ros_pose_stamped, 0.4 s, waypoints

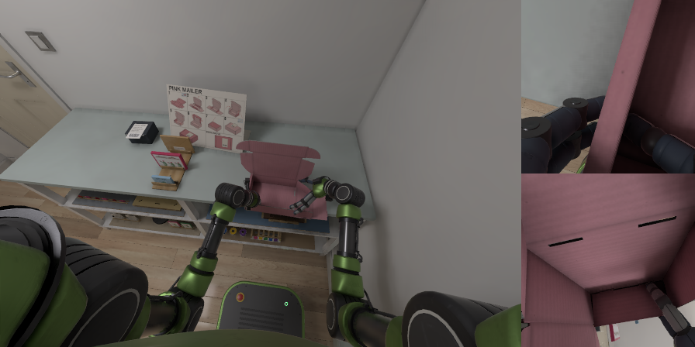R 535 -97 859, 6 74 -67, -99 14 8, 126, tips 0 -73 145, 12 93 136, -12 78 143. L 482 119 821, 33 19 -92, 16 -98 -15, 8, tips 0 18 142, 12 -6 147, -12 -9 147. Base. Head 7 54. Camera 103 9 1586, 58 7 -81, 12 -99 0
right_pose: {position: {x: 0.5354, y: -0.0966, z: 0.8594}, orientation: {x: -0.585, y: 0.701, z: 0.293, w: 0.285}}
right_gripper: {position: 0.1261}
right_thumb: {thumb_x: 0.0000, thumb_y: -0.0734, thumb_z: 0.1454}
right_index: {index_x: 0.0115, index_y: 0.0931, index_z: 0.1361}
right_middle: {middle_x: -0.0115, middle_y: 0.0782, middle_z: 0.1432}
left_pose: {position: {x: 0.4823, y: 0.1190, z: 0.8208}, orientation: {x: -0.978, y: -0.068, z: -0.177, w: 0.087}}
left_gripper: {position: 0.0078}
left_thumb: {thumb_x: 0.0000, thumb_y: 0.0175, thumb_z: 0.1420}
left_index: {index_x: 0.0115, index_y: -0.0057, index_z: 0.1466}
left_middle: {middle_x: -0.0115, middle_y: -0.0091, middle_z: 0.1467}
base: {forward: 0.0000, left: 0.0000, turn_left: 0.000}
head: {pan: 0.121, tilt: 0.948}

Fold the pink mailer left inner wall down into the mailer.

right_pose: {position: {x: 0.5332, y: -0.0928, z: 0.8560}, orientation: {x: -0.591, y: 0.695, z: 0.299, w: 0.280}}
right_thumb: {thumb_x: 0.0000, thumb_y: -0.0559, thumb_z: 0.1505}
right_index: {index_x: 0.0115, index_y: 0.0804, index_z: 0.1436}
right_middle: {middle_x: -0.0115, middle_y: 0.0790, middle_z: 0.1433}
left_pose: {position: {x: 0.4823, y: 0.1141, z: 0.8231}, orientation: {x: -0.981, y: -0.062, z: -0.171, w: 0.064}}
left_gripper: {position: 0.0000}
left_thumb: {thumb_x: 0.0000, thumb_y: 0.0161, thumb_z: 0.1423}
left_index: {index_x: 0.0115, index_y: 0.0054, index_z: 0.1421}
left_middle: {middle_x: -0.0115, middle_y: 0.0012, middle_z: 0.1425}
head: {pan: 0.118, tilt: 0.948}
